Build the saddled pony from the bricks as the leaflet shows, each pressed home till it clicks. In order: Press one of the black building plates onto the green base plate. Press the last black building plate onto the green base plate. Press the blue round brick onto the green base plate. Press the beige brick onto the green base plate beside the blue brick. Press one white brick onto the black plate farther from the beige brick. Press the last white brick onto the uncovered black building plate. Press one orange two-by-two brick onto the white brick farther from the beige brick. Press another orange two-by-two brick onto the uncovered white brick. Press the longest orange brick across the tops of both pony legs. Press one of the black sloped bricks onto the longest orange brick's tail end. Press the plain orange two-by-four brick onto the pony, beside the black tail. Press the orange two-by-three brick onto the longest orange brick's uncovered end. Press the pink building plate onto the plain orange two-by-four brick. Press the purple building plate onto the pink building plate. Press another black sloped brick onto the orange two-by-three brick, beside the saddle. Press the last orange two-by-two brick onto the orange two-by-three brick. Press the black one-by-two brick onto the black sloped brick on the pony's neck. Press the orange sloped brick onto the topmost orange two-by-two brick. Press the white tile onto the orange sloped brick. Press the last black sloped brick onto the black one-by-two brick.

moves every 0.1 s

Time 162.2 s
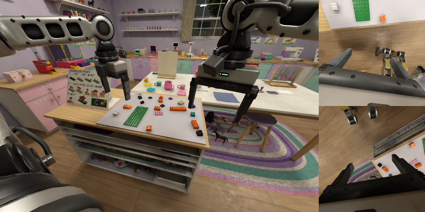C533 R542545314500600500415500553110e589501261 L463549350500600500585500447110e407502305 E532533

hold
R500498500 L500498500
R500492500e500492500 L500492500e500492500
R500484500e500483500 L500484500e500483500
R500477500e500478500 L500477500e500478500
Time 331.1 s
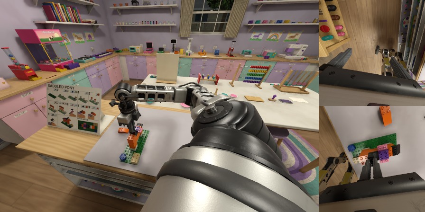C536 R471604346500600500521500598008e542556351 L386548190500600500553500585110e431501134 E442536

R500501499
R500504499
R500507500
hold
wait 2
R500502500
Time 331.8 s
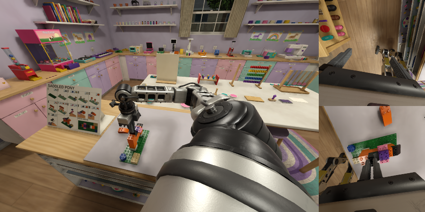C536 R471605346500600501521500598008e542556351 L386548190500600500553500585110e431501134 E442536

R500500500499500500512
hold
hold
hold
R500498500
R500493500
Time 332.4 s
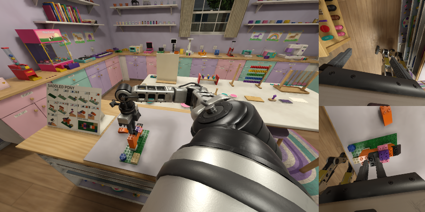C536 R471605346500600500521500598020e543556350 L386548190500600500553500585110e431501134 E442536

R499487501
R494486506500499500500
R487490512500497500500
R474501523500495500500
R464514534500493500500
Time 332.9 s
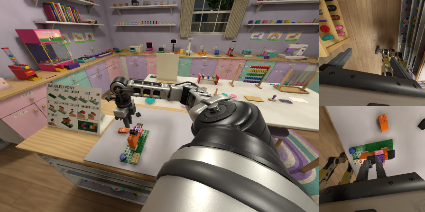C536 R464600352500600500517501599020e536556351 L386548190500600500553500585110e431501134 E442536

R459528538500492500500
R458538538501493500509
R464543534501494500500
R471545527501494501500
R482539517
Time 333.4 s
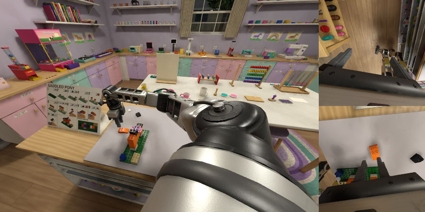C536 R444620370500600499504501600029e512562346 L387548190500600500553500585110e431501133 E442536

R492530508
R498517503501499500500
R500507501
hold
hold
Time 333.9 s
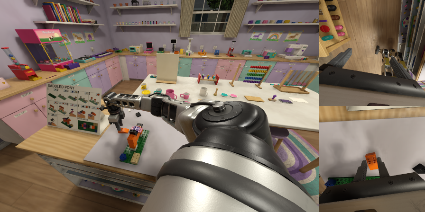C536 R442629373500600500502500600029e507564343 L386548190500600500553500585110e431501134 E442536

R500505499
R500509499
R500509499
R500507500
hold
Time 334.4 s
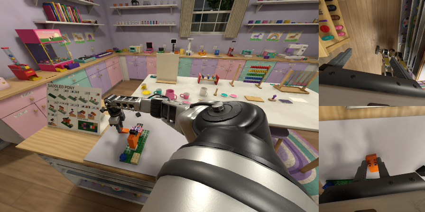C536 R442632372500600500502500600029e507565342 L386548190500600500553500585110e431501134 E442536

hold
R500501500500500500471
hold
hold
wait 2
R500501500500500500500
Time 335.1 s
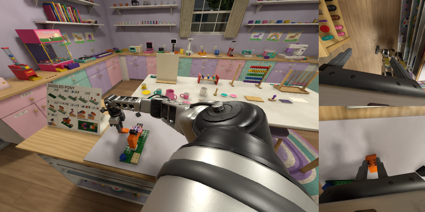C536 R442632372500600500502500600024e507565343 L386548190500600500553500585110e431501134 E442536

hold
hold
R501490499500501500500
R502478498500503500500
R505462493500511500500
R511451487500520500500
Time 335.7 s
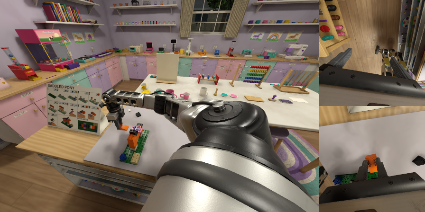C536 R444620370500600501514499599024e511563345 L387548190500600500553500585110e431501133 E442536

R517446481499530500500
R520447476499537500500
R522453474499540500500
R522462474499541499500
R522478474499541499500e521488506
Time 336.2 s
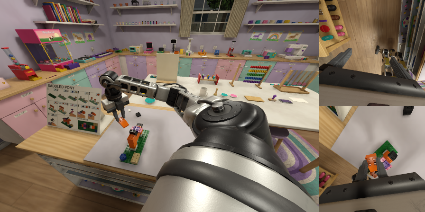C536 R455595357500600501576500565024e524558350 L386548190500600500553500585110e431501134 E442536

R522492473499541500500e524488506
R523499473499541500500
R522501474499540499500
R520503476499538500500
R517506479499533500500
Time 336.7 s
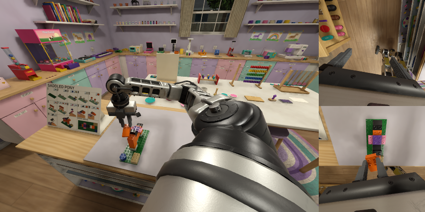C536 R467595343500600500600501497024e536555351 L386548190500600500553500585110e431501134 E442536

R512507486499522500500
R506507493500512500500
R502505497500506499500
hold
R500500500
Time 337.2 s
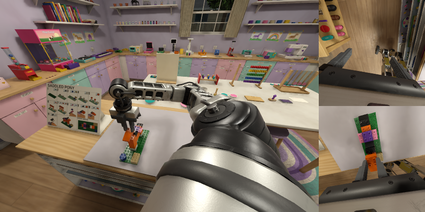C536 R469597340500600500598500479024e539556351 L386548190500600500553500585110e431501134 E442536

hold
hold
R500504499
R500509499
R500514499
R500515500
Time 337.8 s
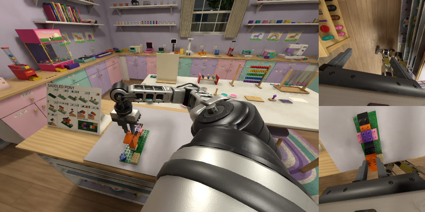C536 R470602340500600500598500479024e540557351 L386548190500600500553500585110e431501134 E442536

R500511500
R500506500
R501503500
R501503501
R501503502
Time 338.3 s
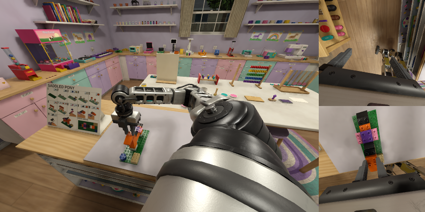C536 R470603340500600500598500480024e540557350 L386548190500600500553500585110e431501134 E442536

R501503502500500500500
R500503502
R499504501
R500509501
R500513501
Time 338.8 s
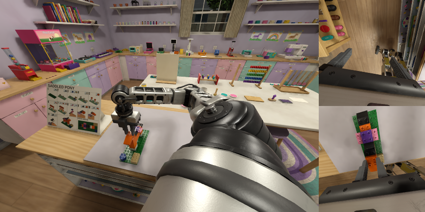C536 R469604340500600500598500480024e540558351 L386548190500600500553500585110e431501134 E442536

R501515501
hold
R501514500
hold
R501513500
R501507500
R500501500
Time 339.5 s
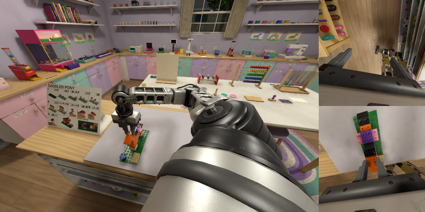C536 R469604340499600501598501479024e541558351 L386548190500600500553500585110e431501134 E442536

hold
R500501499
R501502499
R502502500
R501502501
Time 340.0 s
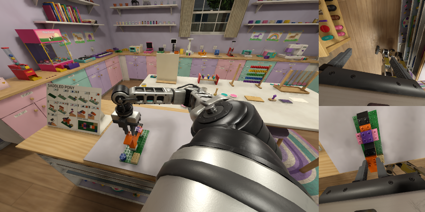C536 R470603340499600500598501480024e541557350 L386548190500600500553500585110e431501134 E442536

hold
R500502501
R499503501
R500508500
R500513500
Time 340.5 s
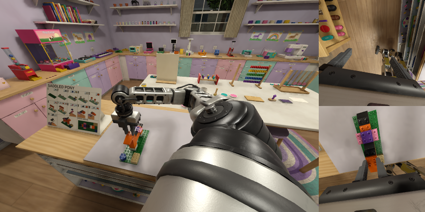C536 R469604340500600500598500479024e540558351 L386548190500600500553500585110e431501134 E442536

R501515500
hold
hold
hold
R500507501
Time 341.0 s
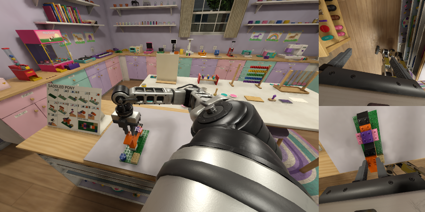C536 R469604341499600501598501479024e540558351 L386548190500600500553500585110e431501134 E442536

R500501501
R500501500
R500501499
R501501499
R501501500
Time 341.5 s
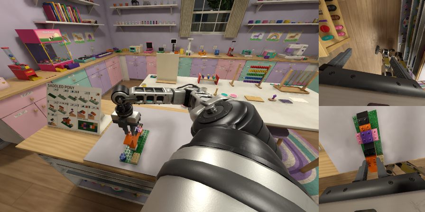C536 R469604340500600500598500480024e540558350 L387548190500600500553500585110e431501134 E442536

R501501502
R500501502
hold
R499502500
R499508500
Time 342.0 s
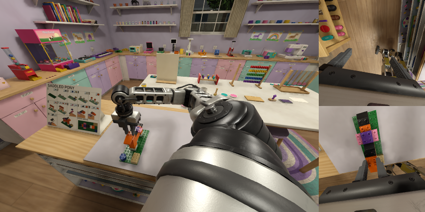C536 R469604340500600500598500479024e540558350 L386548190500600500553500585110e431501134 E442536

R500514500
R500513500
hold
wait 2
R500506500
R500501500500500500512
